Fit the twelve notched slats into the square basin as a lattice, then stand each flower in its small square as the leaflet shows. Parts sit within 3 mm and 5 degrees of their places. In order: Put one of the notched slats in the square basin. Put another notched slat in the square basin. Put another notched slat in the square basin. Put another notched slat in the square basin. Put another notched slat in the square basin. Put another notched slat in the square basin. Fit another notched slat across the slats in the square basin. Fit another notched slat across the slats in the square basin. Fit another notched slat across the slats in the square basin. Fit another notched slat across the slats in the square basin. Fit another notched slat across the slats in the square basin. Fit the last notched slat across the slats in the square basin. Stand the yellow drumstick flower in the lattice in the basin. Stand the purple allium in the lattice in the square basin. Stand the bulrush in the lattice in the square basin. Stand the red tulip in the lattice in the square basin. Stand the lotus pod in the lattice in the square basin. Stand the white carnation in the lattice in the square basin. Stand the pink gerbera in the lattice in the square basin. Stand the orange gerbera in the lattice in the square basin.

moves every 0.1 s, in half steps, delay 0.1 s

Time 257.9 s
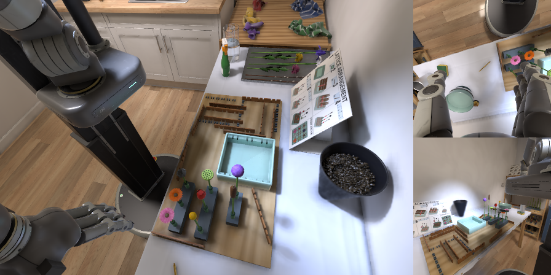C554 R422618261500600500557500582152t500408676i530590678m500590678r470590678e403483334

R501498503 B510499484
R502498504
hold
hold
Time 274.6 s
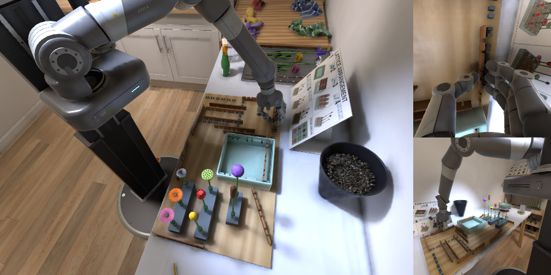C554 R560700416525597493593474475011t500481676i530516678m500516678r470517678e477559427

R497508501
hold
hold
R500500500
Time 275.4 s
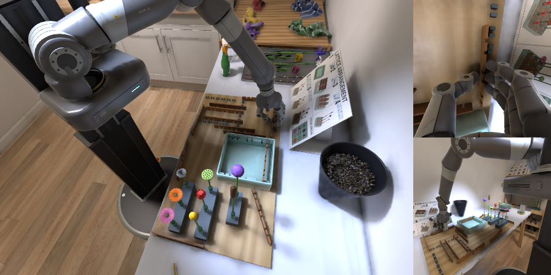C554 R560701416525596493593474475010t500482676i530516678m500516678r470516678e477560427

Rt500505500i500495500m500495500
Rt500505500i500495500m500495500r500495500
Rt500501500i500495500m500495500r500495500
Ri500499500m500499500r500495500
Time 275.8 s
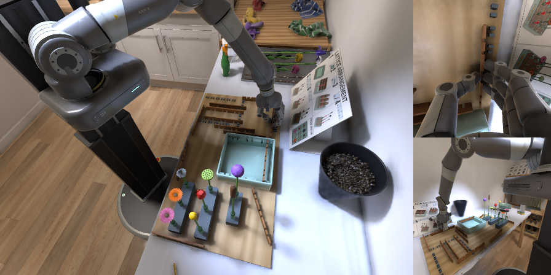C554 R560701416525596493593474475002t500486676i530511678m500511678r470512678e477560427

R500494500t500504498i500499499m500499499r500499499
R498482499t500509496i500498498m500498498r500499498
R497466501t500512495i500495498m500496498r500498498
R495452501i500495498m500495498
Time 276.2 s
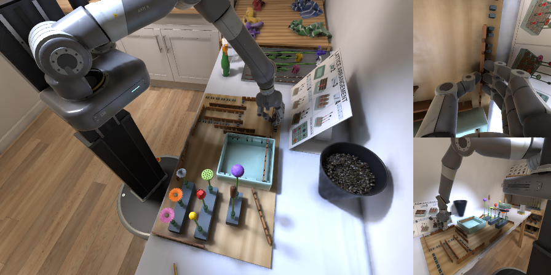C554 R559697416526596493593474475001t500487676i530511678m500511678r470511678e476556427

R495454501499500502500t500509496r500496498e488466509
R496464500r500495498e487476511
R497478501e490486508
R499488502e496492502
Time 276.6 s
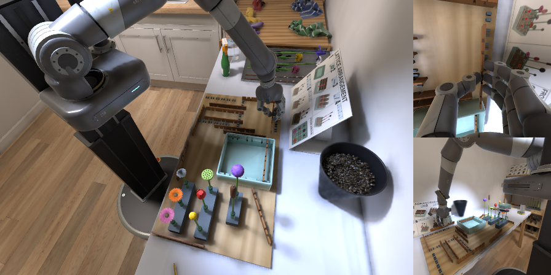C554 R558690416525597493593474475000t500487676i530511678m500511678r470511678e474551428

Re500498500
hold
hold
hold
R498484496
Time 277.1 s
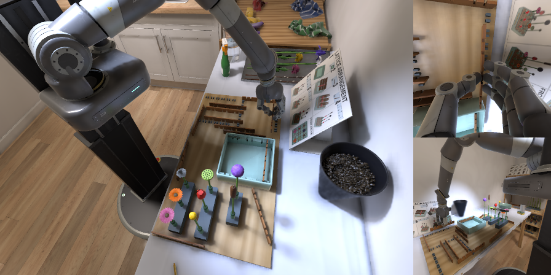C554 R558689416525597493593474475000t500487676i530511678m500511678r470511678e474550429

R496468491
R489454472
R480450451502500501500
R470464429
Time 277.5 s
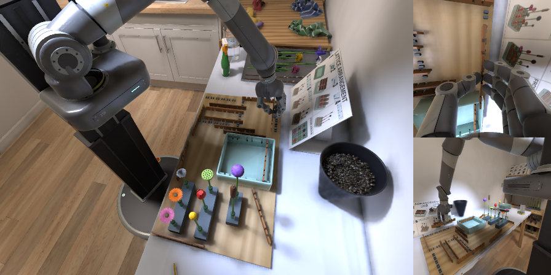C554 R556681412525597493593474475000t500487676i530511678m500511678r470511678e473543427

R463484410501500503500e516452442
R460496404
R460500404502500504500
R458500403
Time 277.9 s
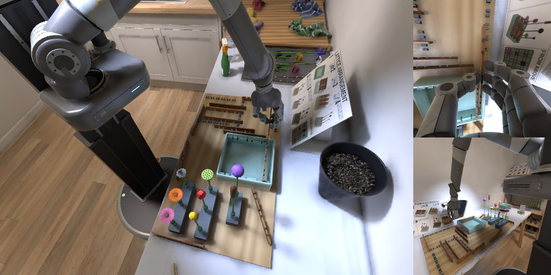C554 R548678393524597494594475475000t500487676i530511678m500511678r470511678e476531414

R459500401501500503500
R460500404500500504500
R461502406
R464510416502500504500
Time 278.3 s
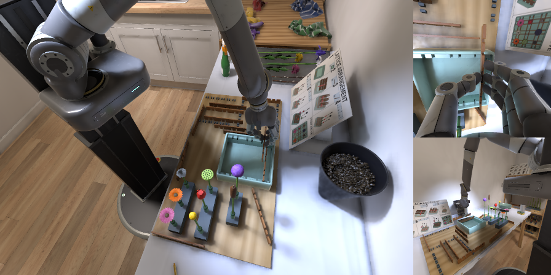C554 R539678371522597494594477475000t500487676i530511678m500511678r470511678e480524392

R471520431
R484526460
R494524487
R498516499
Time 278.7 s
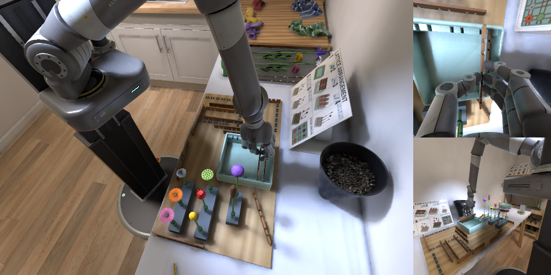C554 R534682359521598496595479475000t500487676i530511678m500511678r470511678e482524375

R498508499
hold
hold
hold
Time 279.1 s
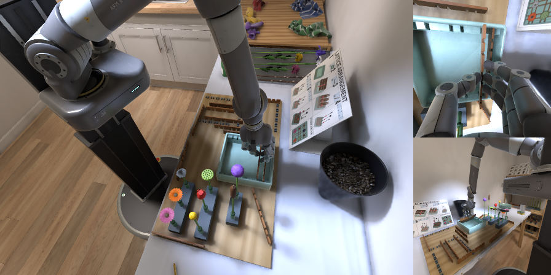C554 R534684358521598496595479475000t500487676i530511678m500511678r470511678e483525373

R500508500
R503516499
R503520499
R503520499
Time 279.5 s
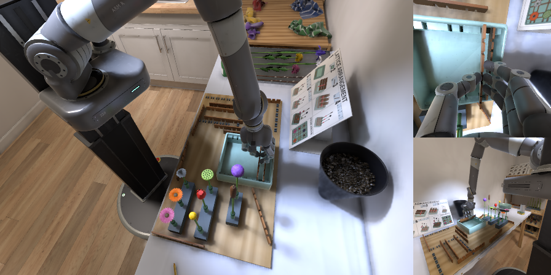C554 R534686358521598496595479475000t500487676i530511678m500511678r470511678e484527373

R501518498499500497500
R501516498
R500512500
hold
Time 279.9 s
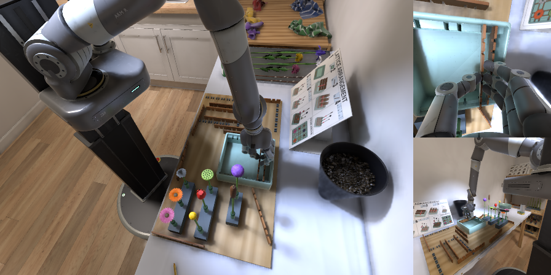C554 R535690358522598495594478475000t500487675i530511678m500511678r470511678e486530370

hold
hold
Rt500504498i500497499m500497499r500498499
Rt500501500i500499500m500499500r500499500
Rt500499500i500502500m500502500r500502500
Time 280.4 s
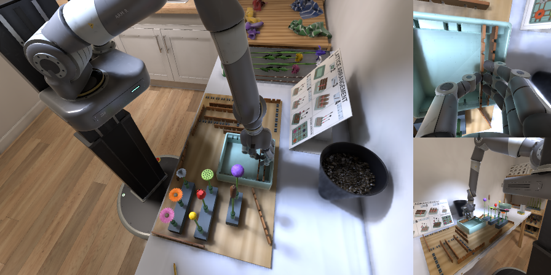C554 R535691358522598495594478475001t500487675i530511678m500511678r470511678e486531371

Rt500497500i500503500m500503500r500503500
Rt500496500i500504500m500504500r500504500
hold
Rt500498500i500503500m500503500
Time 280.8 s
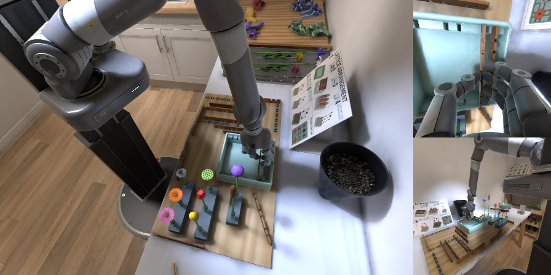C554 R535691358522598495594478475005t500484676i530513678m500513678r470514678e486531370

Ri500503500
R500492500i500503500m500503500
R500476500i500503500
R502462515500494500500i500501500m500501500
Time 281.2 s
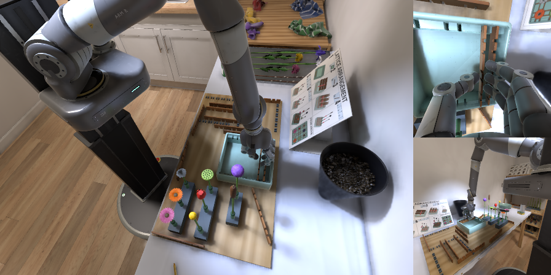C554 R535690358522598495594478475010t500483676i530516678m500516678r470515678e485530370

R507454539500482500500t500499500
R512462566500468500500r500501500
R517484589500456500500
R520500603500450500500
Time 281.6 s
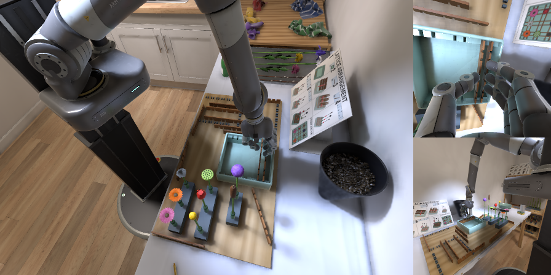C554 R536681367522597498597477488011t500482676i530517678m500517678r470516678e482523375

R520504607501450498500
R521502608501450498500e503514537
R520502607501450498500e503516542
R521502606501450498500e503518537
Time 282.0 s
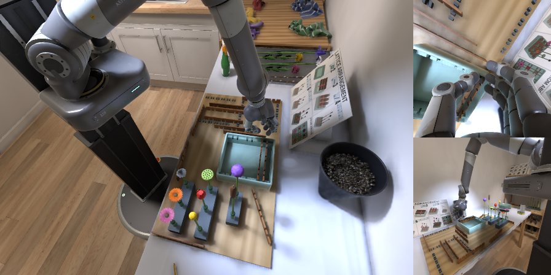C554 R541682390522597507594477526012t500482676i530517678m500517678r470516678e483525384

R521502606501448498500e504522533
R520502603501450498500e505526531
R521502606503450499500e506530534
R521502606503450499500
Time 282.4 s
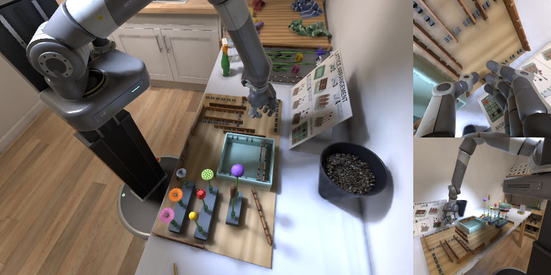C554 R545682414518597515576476560012t500482676i530517678m500517678r470516678e483530393

R521502606502450497500
R521504606502448497500
R521506606501448498500
R519522593501456498500
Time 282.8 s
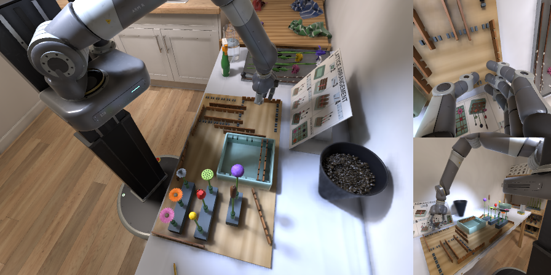C554 R550683438512597522547475585012t500482676i530517678m500517678r470516678e484538401

R514544569501468498500
R509552543501480498500
R505540519
R500524504
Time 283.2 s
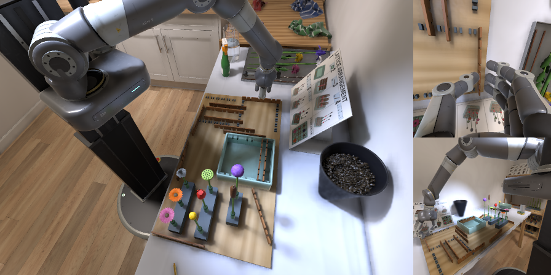C554 R553691454506597524523475594012t500482676i530517678m500517678r470516678e486554407

R498512499
hold
hold
hold
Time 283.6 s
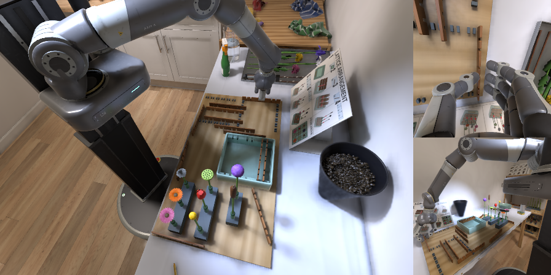C554 R553695455506597525522474594012t500482676i530517678m500517678r470516678e487557407

hold
R498510499
R497520498502500501500
R498524496
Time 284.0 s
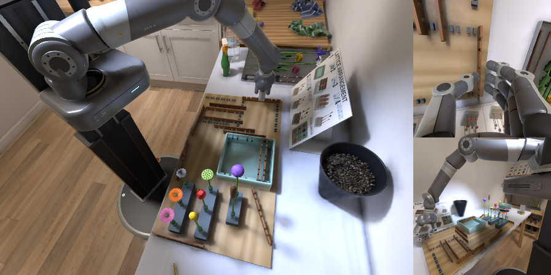C554 R553696455506597525522474594012t500482676i530517678m500517678r470516678e487558407

R499520497
R498518496
R499514497
R499508497
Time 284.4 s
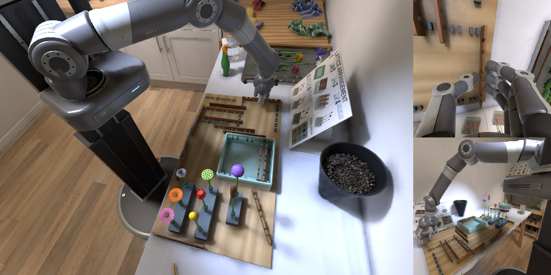C554 R552701454506597526523474594012t500482676i530517678m500517678r470516678e488562406

hold
R500500500
hold
hold
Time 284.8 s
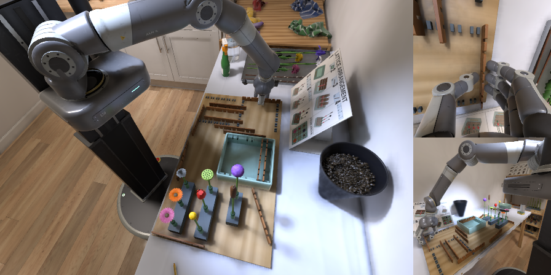C554 R552701454506596526523474594012t500482676i530517678m500517678r470516678e488563406

Rt500504500i500496500m500496500r500497500
Rt500505500i500495500m500495500r500496500
Ri500495500m500495500r500496500
Rt500505500i500495500m500495500r500496500
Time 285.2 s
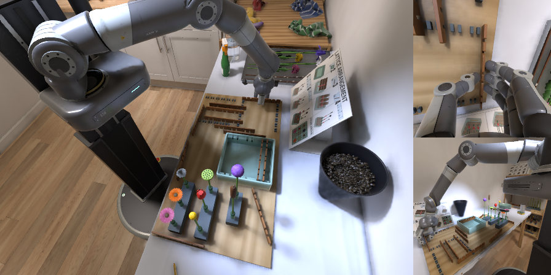C554 R552701454506596526523474594005t500485676i530514678m500514678r470514678e488563406

Rt500505500i500495500m500495500r500496500
Rt500500499i500495500m500499500r500495500
Rt500503498i500499499m500499499r500499499
Rt500507497i500498498m500497498r500498499
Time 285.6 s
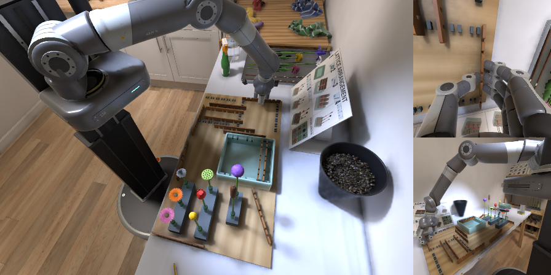C554 R553701454506596526523474594002t500485676i530510679m500511679r470511678e488563406

Rt500511495i500497498m500496498r500498498
Ri500496498r500497498
R500496500i500495498m500495498r500496498
R500486500
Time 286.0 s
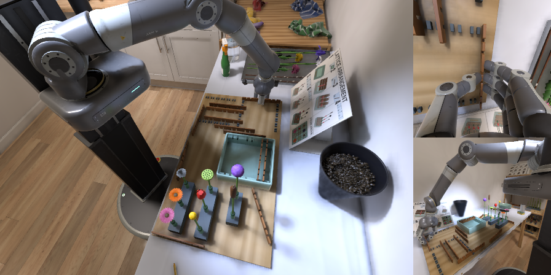C554 R552701454506596526523474594001t500487675i530511678m500511678r470512678e488563406

R498472499
R498458496
R499452495
R499458495
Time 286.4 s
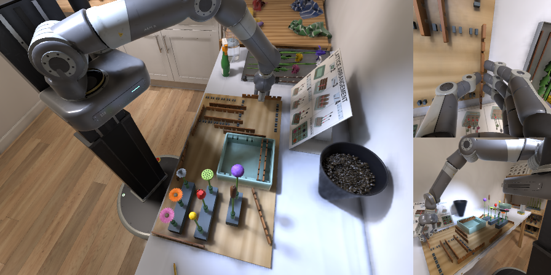C554 R552694454506596526522474594000t500487675i530511678m500511678r470512678e487557405

R499470495
R499484497e497488505
hold
hold
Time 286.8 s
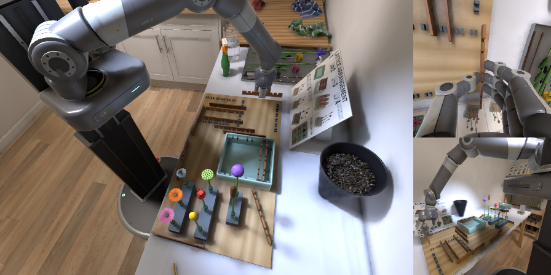C554 R552689453506596526522474594000t500487675i530511678m500511678r470512678e487551405

hold
hold
R495494485500506500500
R491490472499514502500
R488484451499524502500
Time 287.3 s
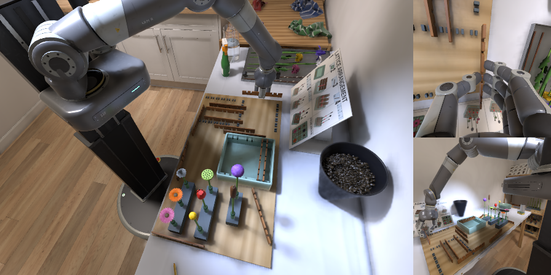C554 R552689452506597525524474593000t500487675i530511678m500511678r470512678e486550405

R481478435499532502500
R474476419498538503500
R472474411497544505500
R471476408497546505500
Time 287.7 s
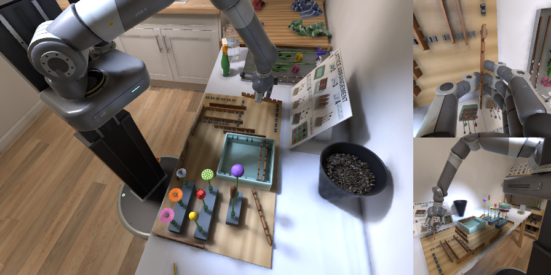C554 R548684438510597523546475585000t500487675i530511678m500511678r470512678e485539400

R471478408497546505500
R470482405497546505500
R472484406497548505500
R472486406497548505500e488468486
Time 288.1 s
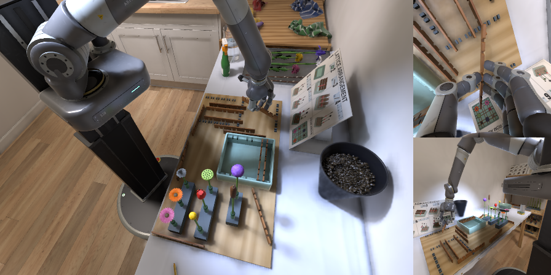C554 R541680417514598517574478564000t500487675i530511678m500511678r470512678e482527393

R472488406497546505500e488472486
R470492405497546505500e491478483
R470494405497548505500e492482481
R472496406497548505500e494486483
